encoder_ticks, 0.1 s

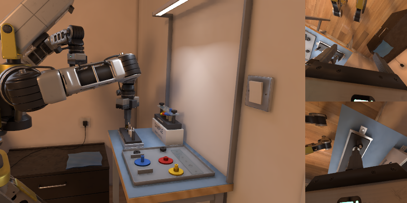R joints 103 3 -110 70 -70 77 -43, 491 19 869, 0 0 -100, 97 26 0, 0. L joints 129 44 -90 121 -52 98 -100, 292 137 1064, 0 0 -100, 0 100 0, 110. Torso joints 322. Base. Camera -40 -886 1168, 59 79 -18, 80 -59 3
3223,2087,792,2847,1246,2920,1560,0,3520,2546,1021,3425,1462,3161,911,110,322,0,0,2048

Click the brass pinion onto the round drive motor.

3218,2086,790,2847,1243,2915,1560,0,3519,2545,1021,3424,1462,3161,911,110,322,0,0,2048
